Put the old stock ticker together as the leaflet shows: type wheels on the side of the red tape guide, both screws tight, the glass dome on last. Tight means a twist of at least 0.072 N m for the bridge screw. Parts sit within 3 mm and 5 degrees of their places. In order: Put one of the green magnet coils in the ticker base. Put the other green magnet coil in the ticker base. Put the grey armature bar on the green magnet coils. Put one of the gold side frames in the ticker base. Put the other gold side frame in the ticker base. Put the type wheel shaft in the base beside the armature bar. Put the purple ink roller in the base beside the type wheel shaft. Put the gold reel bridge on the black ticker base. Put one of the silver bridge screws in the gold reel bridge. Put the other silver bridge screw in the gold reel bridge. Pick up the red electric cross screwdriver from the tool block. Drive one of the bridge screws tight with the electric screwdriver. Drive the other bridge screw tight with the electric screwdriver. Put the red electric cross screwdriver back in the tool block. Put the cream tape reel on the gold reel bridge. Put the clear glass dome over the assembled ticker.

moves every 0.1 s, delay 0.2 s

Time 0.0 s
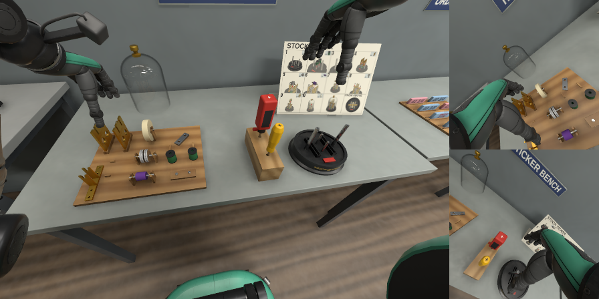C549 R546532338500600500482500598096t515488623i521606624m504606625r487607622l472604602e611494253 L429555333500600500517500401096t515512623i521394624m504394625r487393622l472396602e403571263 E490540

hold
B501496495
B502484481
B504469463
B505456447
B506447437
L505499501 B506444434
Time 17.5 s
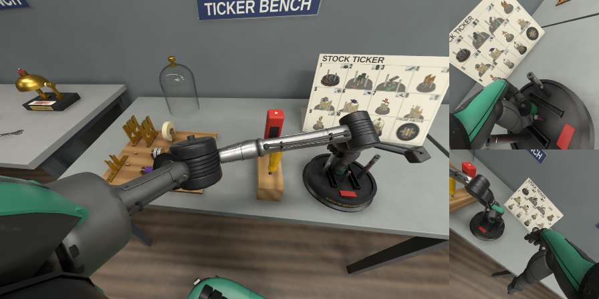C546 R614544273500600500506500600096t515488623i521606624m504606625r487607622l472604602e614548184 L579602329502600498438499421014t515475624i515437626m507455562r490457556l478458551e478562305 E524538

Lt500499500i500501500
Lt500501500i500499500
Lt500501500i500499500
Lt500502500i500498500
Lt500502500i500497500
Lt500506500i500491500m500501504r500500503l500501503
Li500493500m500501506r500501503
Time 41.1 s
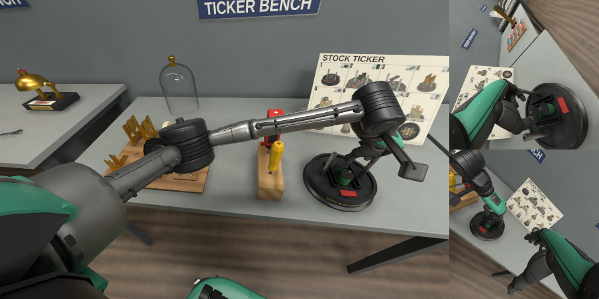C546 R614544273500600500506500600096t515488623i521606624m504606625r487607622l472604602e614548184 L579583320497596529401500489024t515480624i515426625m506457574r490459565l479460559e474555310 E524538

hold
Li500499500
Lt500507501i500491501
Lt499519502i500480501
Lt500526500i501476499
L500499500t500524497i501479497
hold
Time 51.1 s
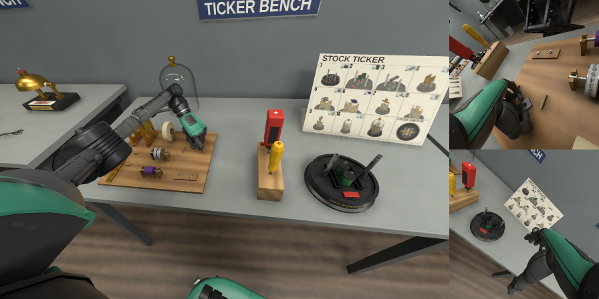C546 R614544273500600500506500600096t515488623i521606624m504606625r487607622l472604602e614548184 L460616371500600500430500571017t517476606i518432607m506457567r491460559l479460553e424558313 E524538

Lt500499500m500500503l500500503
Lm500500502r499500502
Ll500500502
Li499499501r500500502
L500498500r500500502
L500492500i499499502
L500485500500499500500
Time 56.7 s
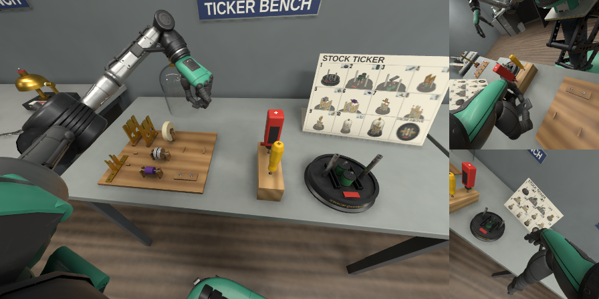C546 R614544273500600500506500600096t515488623i521606624m504606625r487607622l472604602e614548184 L477563363500600501420499560009t518470607i518437608m506455563r490457555l478459551e418542315 E524538

L554494478501492499500e513504504
L554498478501492499500
L554499478501492499500
L554500477501492499500
L554500477502492499500
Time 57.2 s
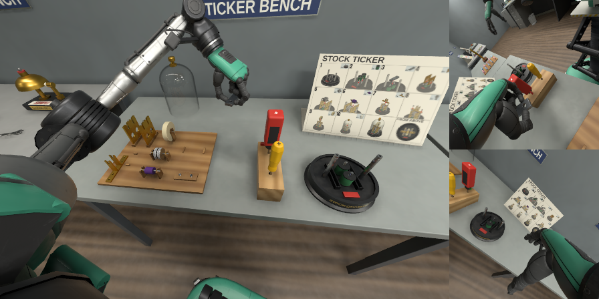C546 R614544273500600500506500600096t515488623i521606624m504606625r487607622l472604602e614548184 L503559352500600502413499549009t518470607i518437608m506455563r490457555l478459551e426544317 E524538

L554500478502491499500
L555500478501491499500e527499504
L555499478501492499500e530496504
L554499478502492499500
L554500477502492499500
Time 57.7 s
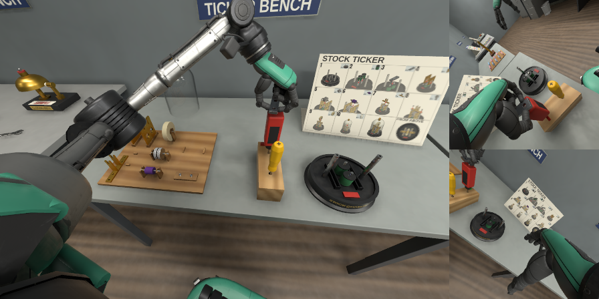C546 R614544273500600500506500600096t515488623i521606624m504606625r487607622l472604602e614548184 L531559341500600504407498536009t518470607i518437608m506455563r490457555l478459551e439544319 E524538

L554500477502492499500
L555500478502492499500
L554504478501492499500
L553510478501492498500
L550520480502492499500e534502490
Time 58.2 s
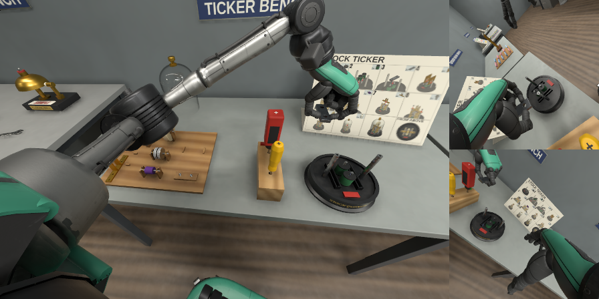C546 R614544273500600500506500600096t515488623i521606624m504606625r487607622l472604602e614548184 L558560330499600506403498522009t518470607i518437608m506455563r490457555l478459551e459542318 E524538

L545531482502493499500e530506489
L536541486502494499500e523510490
L526550489501496499500
L516553494501497499500
L509554497
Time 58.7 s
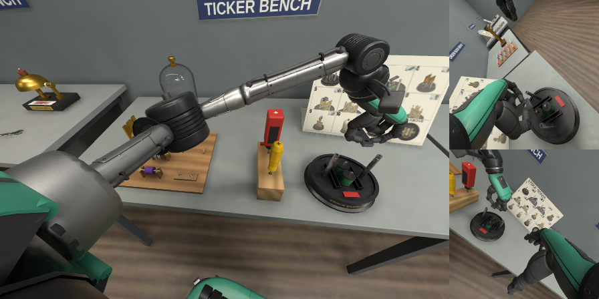C546 R614544273500600500506500600096t515488623i521606624m504606625r487607622l472604602e614548184 L578576321500600508401499512009t518470607i518437608m506455563r490457555l478459551e473545313 E524538

L503546500
L500534499
L500520500
L500510500
L499504501
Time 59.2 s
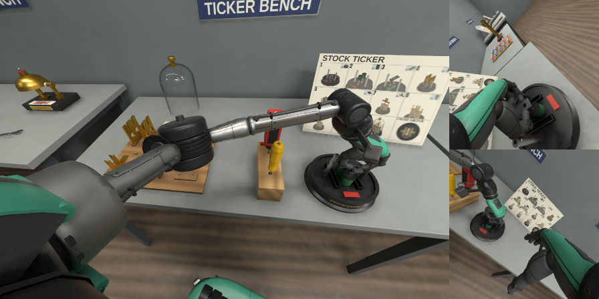C546 R614544273500600500506500600096t515488623i521606624m504606625r487607622l472604602e614548184 L581596320500600508401500510009t518470607i518437608m506455563r490457555l478459551e474555310 E524538

L499501501
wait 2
L498500500
L496500500499502499500
L495501500498503499500
L496502501
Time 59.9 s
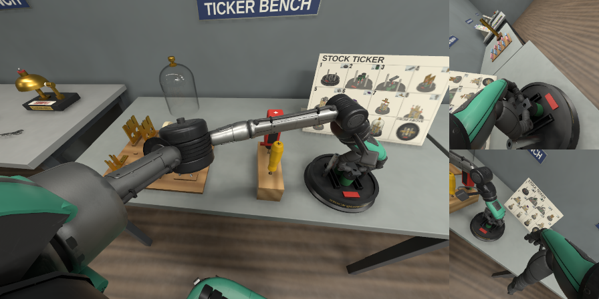C546 R614544273500600500506500600096t515488623i521606624m504606625r487607622l472604602e614548184 L581597320500600509401499510009t518470607i518437608m506455563r490457555l478459551e473556310 E524538

L497504502
L497506502
L498507502
L498509502
L498508502
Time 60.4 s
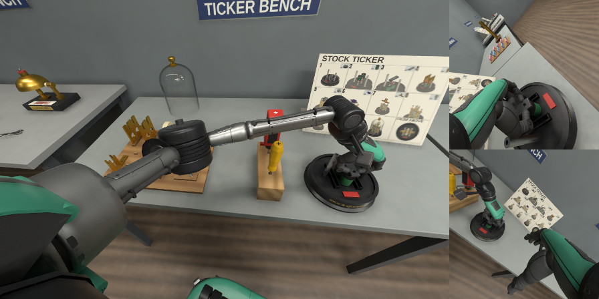C546 R614544273500600500506500600096t515488623i521606624m504606625r487607622l472604602e614548184 L580598319501600508401500512009t518470606i518437608m506455563r490457555l478459551e473556310 E524538

L497508502499501499500
L497507502
hold
hold
hold
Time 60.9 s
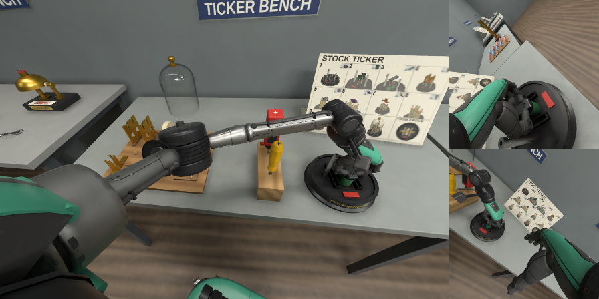C546 R614544273500600500506500600096t515488623i521606624m504606625r487607622l472604602e614548184 L580600320501600509401499512009t518470607i518437608m506455563r490457555l478459551e473557310 E524538

L499500501500500500500
hold
hold
hold
L500499500500500500500
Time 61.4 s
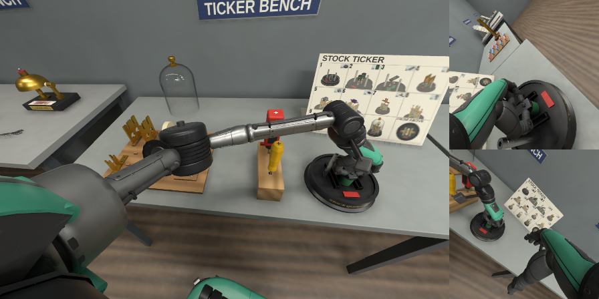C546 R614544273500600500506500600096t515488623i521606624m504606625r487607622l472604602e614548184 L580600319500600510401499512009t518470607i518437608m506455563r490457555l478459551e473557310 E524538

hold
hold
hold
Lt500491496
L499500500t500496498i501505497
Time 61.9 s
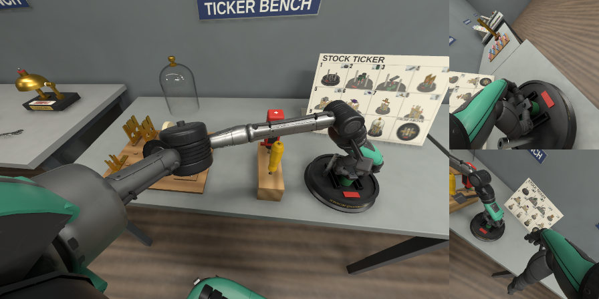C546 R614544273500600500506500600096t515488623i521606624m504606625r487607622l472604602e614548184 L580600319500600510401499512009t518470607i518437608m506455563r490457555l478459551e473557310 E524538

Lt500501500i500500501
Li500499500
Lt500502500i500498500
Lt500502500i500497499
Lt500504500i500497500
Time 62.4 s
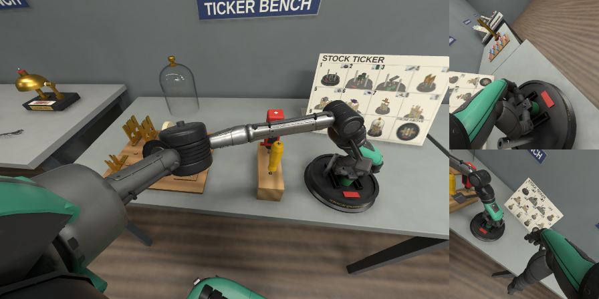C546 R614544273500600500506500600096t515488623i521606624m504606625r487607622l472604602e614548184 L580600319500600510401499512011t518471607i518436608m506455563r490457555l478459551e473557310 E524538

hold
Lt499503500
L499495501498501499500
L498487502
L498475503498501499500
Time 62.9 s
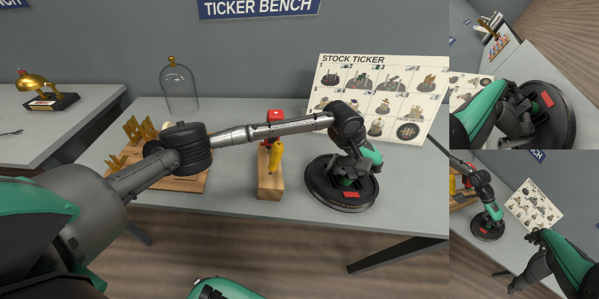C546 R614544273500600500506500600096t515488623i521606624m504606625r487607622l472604602e614548184 L580600319500600509401499512017t518476607i518433608m506455563r490457555l478459551e473557310 E524538

L498465503
L498461503t499501499
L499462502i500499499m500500501
L500468501t498501500i499499500
L500475500t499499500i499499500m500501503r500501502l501501502
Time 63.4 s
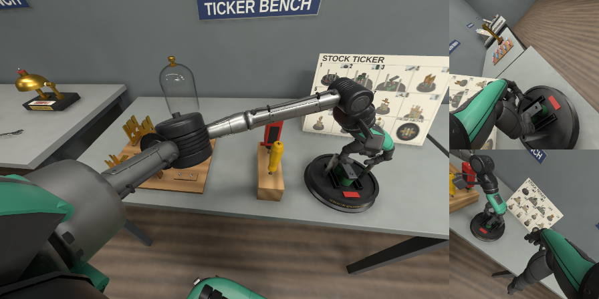C546 R614544273500600500506500600096t515488623i521606624m504606625r487607622l472604602e614548184 L579585320501600508401500513017t518476606i518433608m506455563r490457555l478459551e473551312 E524538

L500484500m500501506r500502506l501502505
Lm500501507r500501504l500501504
Lm500500506r500503504l500501502
Lm500500504r500502504l500500502
Lm500500503
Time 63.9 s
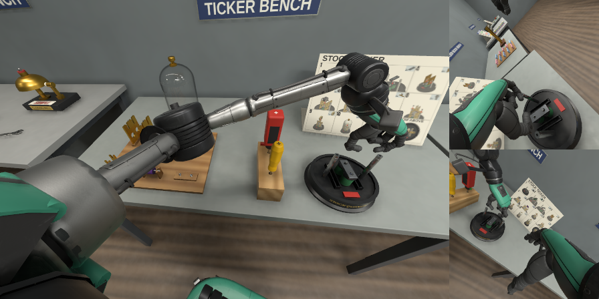C546 R614544273500600500506500600096t515488623i521606624m504606625r487607622l472604602e614548184 L580577320501600507401500513016t517475606i517432608m506456571r490459561l478460555e474548312 E524538

hold
Lt501502504i499496507
Lt501513515i497484515
Lt500526518i497471515r500500501l501500501
Lt499531511i500473507r500499502
Lt499524502i501485501l500500502
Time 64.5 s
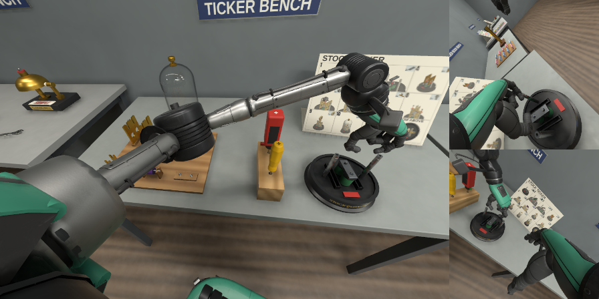C546 R614544273500600500506500600096t515488623i521606624m504606625r487607622l472604602e614548184 L580578320501600507401500513030t518483617i515419621m506456574r490461564l478460557e474548312 E524538

Lt498512499i501492499
Ll500500501
hold
Lt499501500
L499497500t499492501i500503501
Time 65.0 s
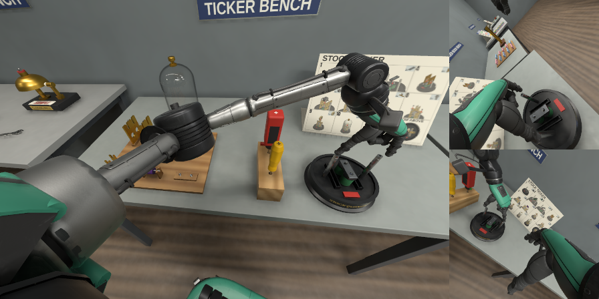C546 R614544273500600500506500600096t515488623i521606624m504606625r487607622l472604602e614548184 L580578320501600507401500513071t516512623i515395624m506456574r490460566l478460559e474548312 E524538

L499485500t500486501i500508501
L498471500t500487501i500511501
L494458502t500491500i500512500e498478505
L487453504501500499500t500494500i500513500
L475454509502500500500t500499498i500513500
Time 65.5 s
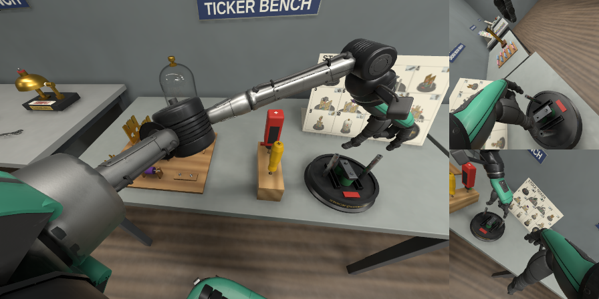C546 R614544273500600500506500600096t515488623i521606624m504606625r487607622l472604602e614548184 L578568320501600507401500513051t515498626i515407625m506456574r490460566l478460559e474543313 E524538

L464461512503500500500t500498498i500513500
L454472516503500500500t500493500i500512500
L448484517504500500500t500488500i500512500
L445496518504500500500t500488500i500512500
L444502519504500500500t500490500i500507500e448507506
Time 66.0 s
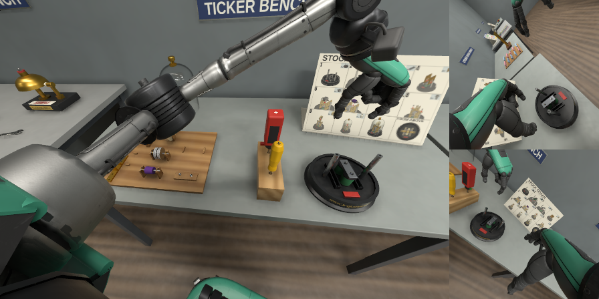C546 R614544273500600500506500600096t515488623i521606624m504606625r487607622l472604602e614548184 L560551327502599513401501513032t515489625i515428625m506456574r490460566l478460559e460538319 E524538

L444506520503500500500t500490500i500505500
L444507519503500500500t500490500
L445508519504500500500t500500499
L445507519504500500500t500495499i501508498m500500499r500500499
L444507519504500501500t500498500i500501500m500500501r501500500
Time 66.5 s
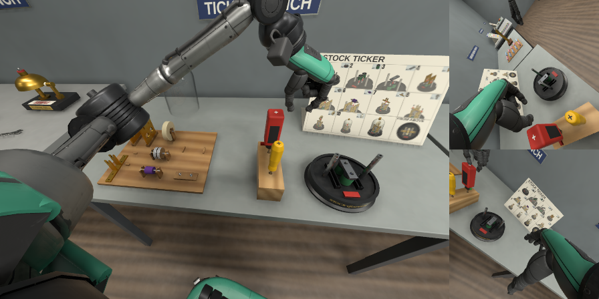C546 R614544273500600500506500600096t515488623i521606624m504606625r487607622l472604602e614548184 L533553336504598520401501513014t515475624i515436625m506456574r490460566l478460559e434543319 E524538

L444507519503500501500t500497500r500500501
L444508519504500500500t500497501m500500501e452499481
L445508519504500500500t500495499i500505499m500500499r500500499e453497478
L445507519504500500500t501488497i502512496m500500497r500500497l501500498e456495476
L445507519503500500500t500498500i500501500m500500499r500500499l501501500e461494475
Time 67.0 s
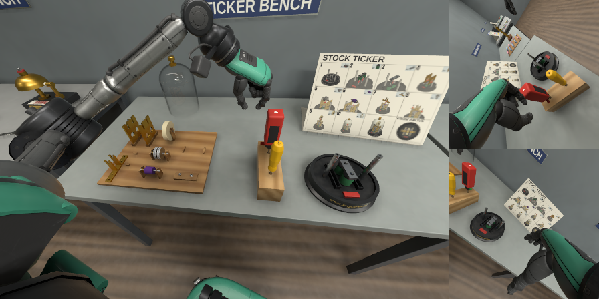C546 R614544273500600500506500600096t515488623i521606624m504606625r487607622l472604602e614548184 L506556346505596527401501513008t515470624i516439625m506456575r490460566l478460559e409544311 E524538

L445507518503500500500t499503501i499493501m500500501r500500501e463492473
L445506519504500500500i498491502e465489471
L445506519504500500500l500500501e468486471
L445506519504500500500
L445507518504500500500
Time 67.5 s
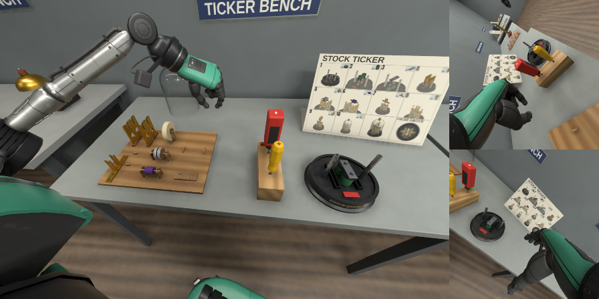C546 R614544273500600500506500600096t515488623i521606624m504606625r487607622l472604602e614548184 L478560356506594533401501513008t515469624i515437625m507456574r490460566l479461559e390540297 E524538

L446507519504500500500
L445507519504500500500
L445507518504500500500
L445506518504500501500
L446507518504500500500
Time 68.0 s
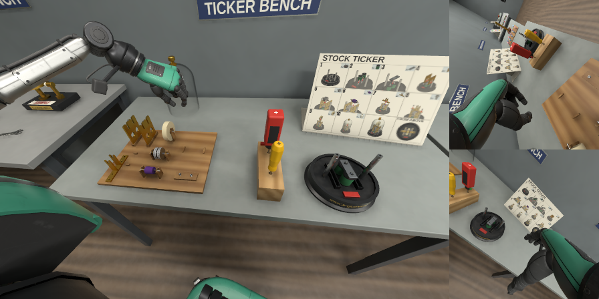C546 R614544273500600500506500600096t515488623i521606624m504606625r487607622l472604602e614548184 L451563366507592540401501513008t515470624i515437625m507456574r490460566l479461560e380530284 E524538

L446509519504500500500
L446512518504500500500
L448516517504500500500
L451522516504500500500
L460530513
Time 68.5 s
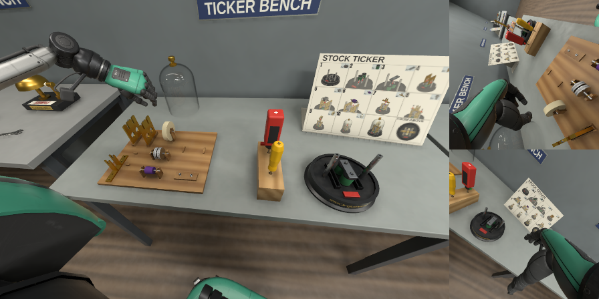C546 R614544273500600500506500600096t515488623i521606624m504606625r487607622l472604602e614548184 L424568376507588546401501514008t515470624i515437625m507456574r490460566l479461560e378527279 E524538

L472535510502500501500
L485531505
L495522502
L499512500
hold
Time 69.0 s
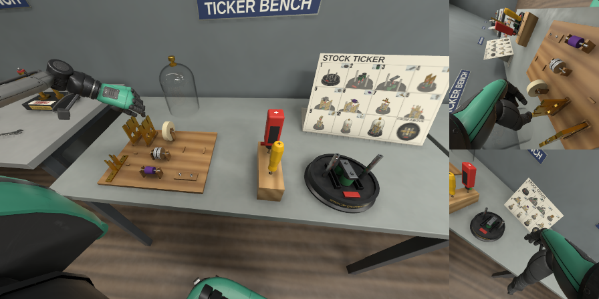C546 R614544273500600500506500600096t515488623i521606624m504606625r487607622l472604602e614548184 L411582380507587549401501514008t515470624i515437625m507456574r490460566l479461560e379529281 E524538

L500502499
hold
hold
hold
L502508500
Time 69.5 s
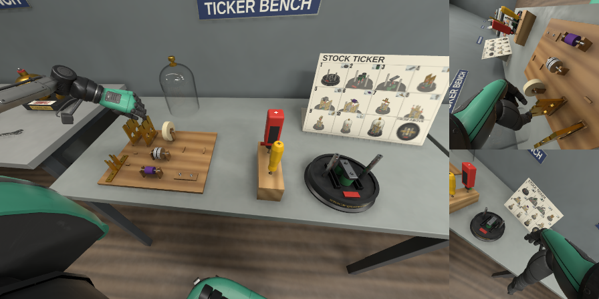C546 R614544273500600500506500600096t515488623i521606624m504606625r487607622l472604602e614548184 L411584380507587549401500514008t515470624i515437625m507456574r490460566l479461560e379530281 E524538

L503516501
L503520501
L501516500
L500509500
L500503499
hold
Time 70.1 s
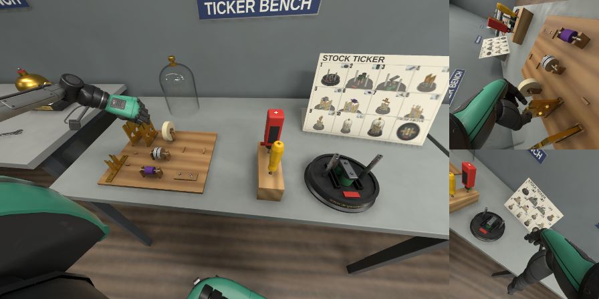C546 R614544273500600500506500600096t515488623i521606624m504606625r487607622l472604602e614548184 L412591380507587549401500514008t515470624i515437625m507456574r490460566l479461560e379531282 E524538

Lt500498500i500502500
Lt500495500i500504500
hold
Lt500496500i500504500
Lt500496500i500504500
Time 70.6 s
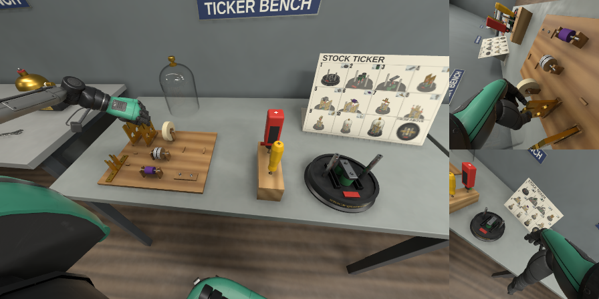C546 R614544273500600500506500600096t515488623i521606624m504606625r487607622l472604602e614548184 L412592380507587549401500514004t515467624i515439625m507456574r490460566l479461560e379531282 E524538

Lt500496500i500504500
Lt500496500i501505500
Lt500499500
Lt501488496i502512495m500500499r500500499l500500499
Lt503476489i504523488m500500497r500500497l500500497
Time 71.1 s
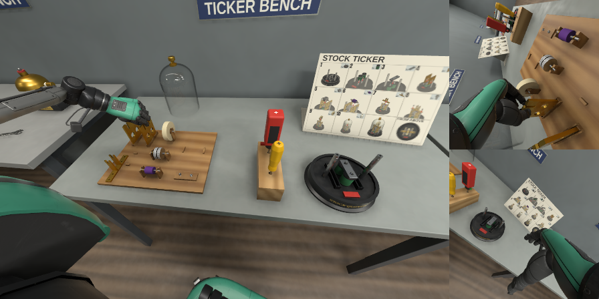C546 R614544273500600500506500600096t515488623i521606624m504606625r487607622l472604602e614548184 L412591380507587549401500514000t515462625i516444626m507456574r490460566l479461560e379531282 E524538

Lt505466482i507531482l501500497
L500500500t504468483i506530482m500500497r500500497
Li506531482m500500497r500500497l501499497
Lm500500497r500500497
Lm500500497r500500497l500500498
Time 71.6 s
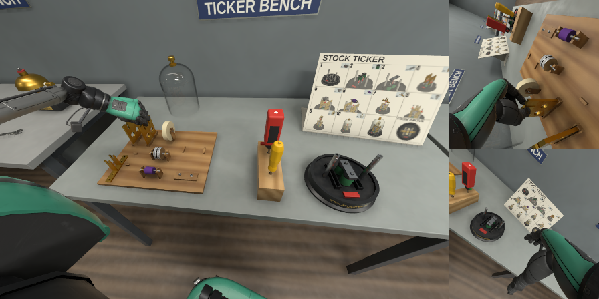C546 R614544273500600500506500600096t515488623i521606624m504606625r487607622l472604602e614548184 L412592380507587549401501514000t515460624i517446625m507456570r490460562l479461556e379532282 E524538

Lm500500497r500500497l500500498
hold
Lm500500497r500499498l500499498
hold
Lt505469484m500500497r499499499l500499499
hold
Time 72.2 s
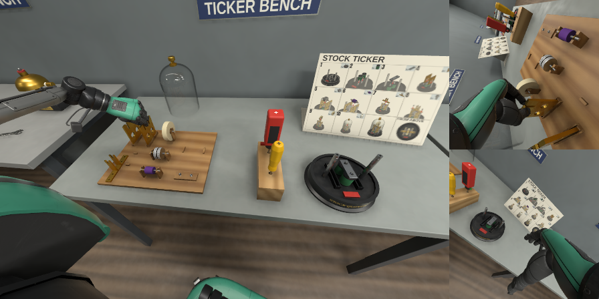C546 R614544273500600500506500600096t515488623i521606624m504606625r487607622l472604602e614548184 L412592380507587549401501514000t515460624i517446625m507456565r491459557l479460552e379532282 E524538

Lm500499498r499499499l500499499
L500493500
L501480500
L505464500r500498499
L512452500
L524451500
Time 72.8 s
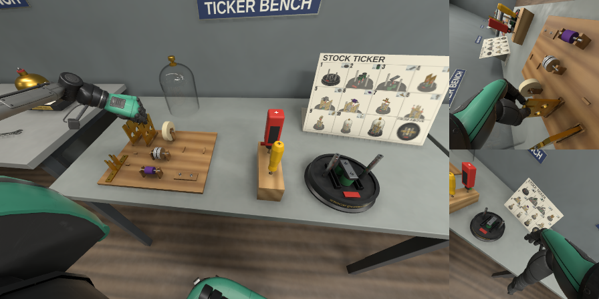C546 R614544273500600500506500600096t515488623i521606624m504606625r487607622l472604602e614548183 L413585380507587549401500513000t515460624i517446625m507455562r490458556l478458551e379530281 E524538

L536456502
L546466503501500499500
L553475504
L556483504
L558489504
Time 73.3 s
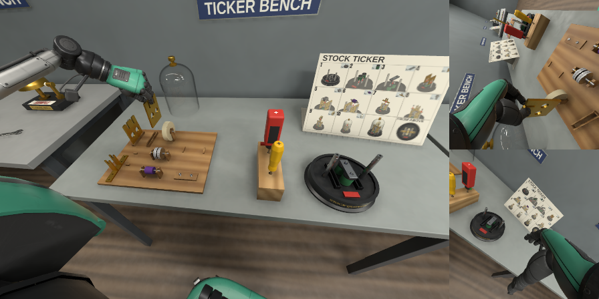C546 R614544273500600500506500600096t515488623i521606624m504606625r487607622l472604602e614548184 L431566381507587549401501513000t515460624i517446625m507455562r490457556l478458551e381532285 E524538

L558492504501499499500e517512523
L559493504e520511524
L558492503
L558494503501500499500
L558494503
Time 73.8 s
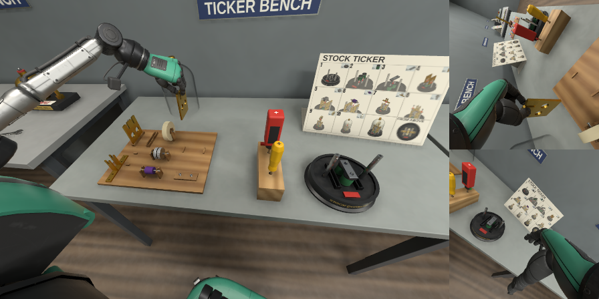C546 R614544273500600500506500600096t515488623i521606624m504606625r487607622l472604602e614548184 L460562384507587550401501513000t516460624i517446625m507455562r490457556l478458551e391540297 E524538

L558494502502500499500
L558493500
L558493496501499499500
L558493492501499499500
L557494487e529500515
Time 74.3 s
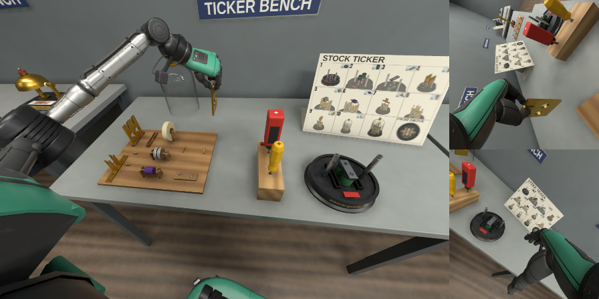C546 R614544273500600500506500600096t515488623i521606624m504606625r487607622l472604602e614548184 L489560384508586551401502512000t515460624i517446625m507455562r490457556l478458551e407544309 E524538

L556493482501500499500e527498513
L554493478501500499500
L552494473501500499500
L550494470
L548494466501500499500
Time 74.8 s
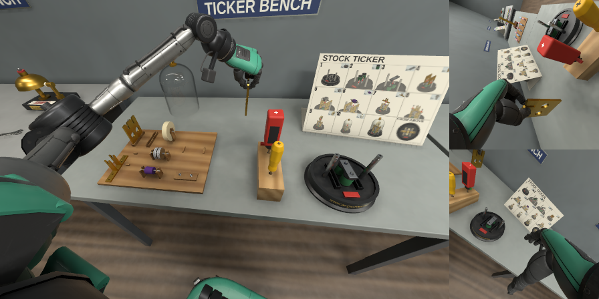C546 R614544273500600500506500600096t515488623i521606624m504606625r487607622l472604602e614548184 L517557375508585552401502511000t515460624i517446625m507455562r490457556l478458551e422544316 E524538

L547493464
L546494462501500499500
L545494462e530496505
L545494462501500499500e532494504
L545494463
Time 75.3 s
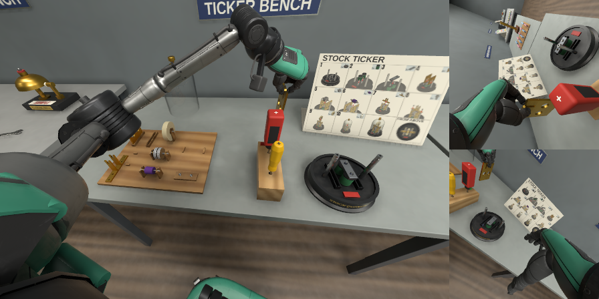C546 R614544273500600500506500600096t515488623i521606624m504606625r487607622l472604602e614548184 L541555358508585553401503511000t515460624i517446625m507455562r490457556l478458551e437544319 E524538

L545494462
L545495462
L546495462501500499500
L546497462
L545502463
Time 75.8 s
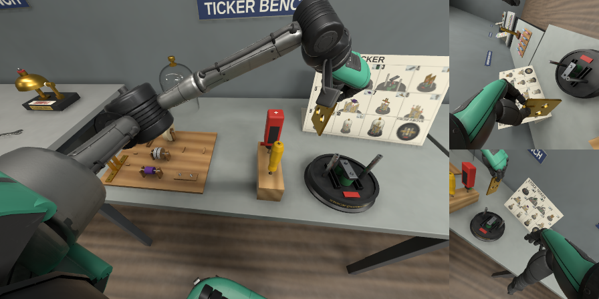C546 R614544273500600500506500600096t515488623i521606624m504606625r487607622l472604602e614548184 L563553339509584553401504511000t515460624i517446625m507455562r490457556l478458551e456541319 E524538

L543509464501500499500e539497488
L539522467e533503487
L533534472
L523544480500500499500
L513547488
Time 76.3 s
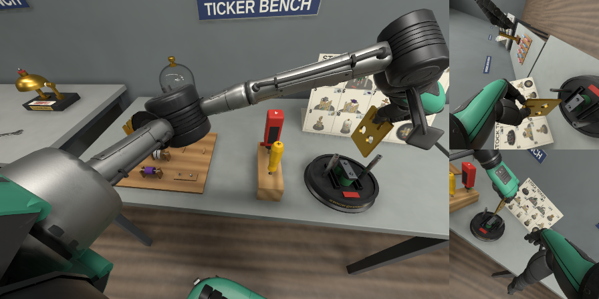C546 R614544273500600500506500600096t515488623i521606624m504606625r487607622l472604602e614548184 L584561322509583554401504510000t515460624i517446625m507455562r490457556l478458551e475542313 E524538

L505543495
L501532497
L500518499
L499508499
L499503500
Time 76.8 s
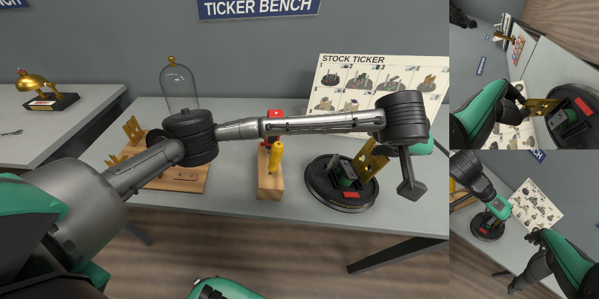C546 R614544273500600500506500600096t515488623i521606624m504606625r487607622l472604602e614548184 L588579319510583554401505510000t515460624i517446625m507455562r490457556l478458551e477551310 E524538

hold
L500499500
hold
hold
hold
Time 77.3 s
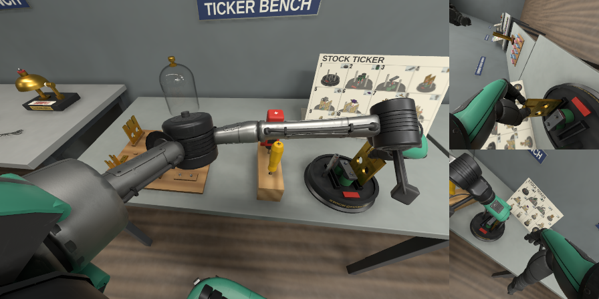C546 R614544273500600500506500600096t515488623i521606624m504606625r487607622l472604602e614548184 L588580319510583554401505510000t515460624i517446625m507455562r490457556l478458551e476552310 E524538

hold
hold
L499498499
hold
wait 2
L499498500500499499500
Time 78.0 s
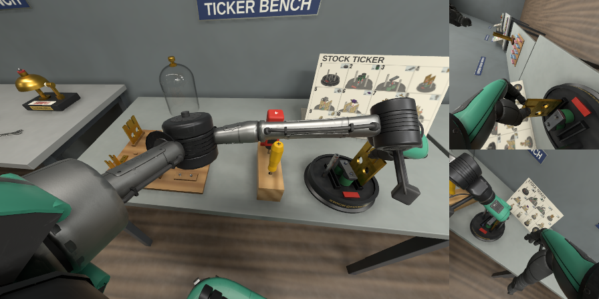C546 R614544273500600500506500600096t515488623i521606624m504606625r487607622l472604602e614548184 L588580319510583554401505510000t515460624i517446625m507455562r490457556l478458551e476552310 E524538

L497498501499498498500
L497500502499498498500
L498502501
L499504500
L499504500
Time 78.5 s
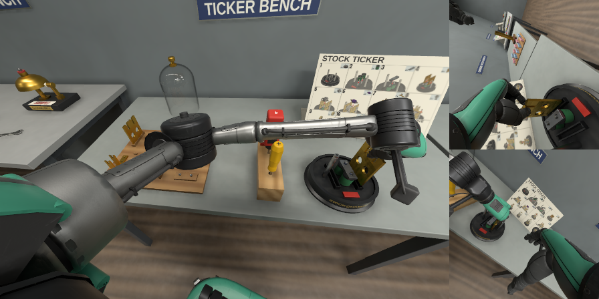C546 R614544273500600500506500600096t515488623i521606624m504606625r487607622l472604602e614548184 L587580320511584554401507508000t515460624i517446625m507455562r490457556l478458551e475553310 E524538

L499504500
L500504500
L500504499
L500504499e500499501
L499504499
